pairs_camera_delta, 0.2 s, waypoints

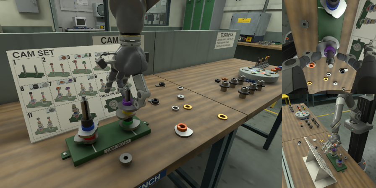R -37 21 512, -4 90 44, -58 -38 72, 44, tips 0 -34 157, 30 111 168, 0 33 160, -30 111 168. Camera 362, 3 -90 -43

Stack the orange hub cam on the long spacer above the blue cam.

position x=+27 y=-2 z=+0 rotation rx=-0.2 ry=+8.9 rz=+4.2 grip=-1 thumb thumb_x=+0 thumb_y=+0 thumb_z=+0 index index_x=+0 index_y=+12 index_z=-9 middle middle_x=+0 middle_y=+0 middle_z=+1 ring ring_x=+0 ring_y=+12 ring_z=-9
